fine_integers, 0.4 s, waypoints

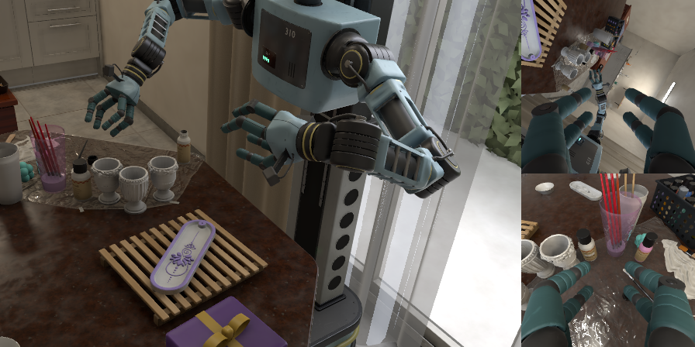R 505 -198 131, 72 27 -64, 34 -94 -1, 43, tips 19 -30 131, 19 29 131, -19 29 131, -19 -29 131. L 453 330 342, 27 -92 -27, 49 -11 87, 42, tips 19 29 131, 19 -29 131, -19 -29 131, -19 29 131. Camera 942 1022 786, -52 -67 -52, -82 57 8
50527,-19792,13088,-26752,-4703,-12467,4300,1858,-2988,13129,1857,2931,13114,-1857,2942,13119,-1857,-2905,13072,45293,32992,34178,17244,6672,-1113,4205,1857,2915,13097,1857,-2910,13135,-1857,-2910,13135,-1857,2913,13135

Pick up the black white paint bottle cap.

51941,-24105,6239,-27003,-4248,-12646,4284,1858,-2973,13087,1857,2885,13092,-1857,2941,13140,-1857,-2912,13101,45326,32996,34168,17229,6668,-1113,4243,1857,2912,13142,1857,-3009,13151,-1857,-3009,13151,-1857,3011,13150
